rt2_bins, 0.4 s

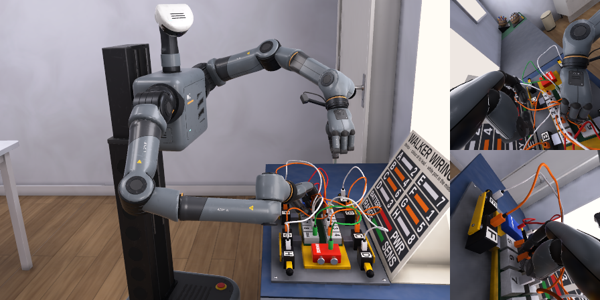R 537 -197 60, 46 24 -86, 23 90 37, 0, tips 14 41 121, 25 59 126, 6 50 124, -13 48 121. L 603 -176 230, 0 0 -100, -29 96 0, 6, tips 17 -30 108, 25 -62 109, 6 -44 75, -13 -40 67. Base. Camera 609 -1359 623, -26 92 -30, 97 26 -5

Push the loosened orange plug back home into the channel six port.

0 128 128 126 127 129 131 255 128 128 128 128 128 128 128 128 128 128 128 128 128 128 128 128 128 128 239 128 128 128 128 128 128 128 128 128 128 128 128 128 128 128
